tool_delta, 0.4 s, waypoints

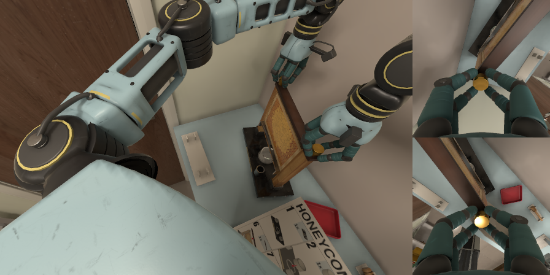R 261 337 189, -1 100 0, 87 1 -49, 11, tips 19 -14 131, 19 13 131, -19 14 131, -19 -14 131. L 248 338 445, 0 100 0, -77 1 -64, 12, tips 19 15 131, 19 -14 131, -19 -13 131, -19 14 130. Base. Camera 1520, 0 84 55, 100 0 0

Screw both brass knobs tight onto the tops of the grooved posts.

R500501500500500386504t500498500i500503500m500502500r500497500 L500499500500500386504t500501501i500498500m500497500r500502501 B500500500
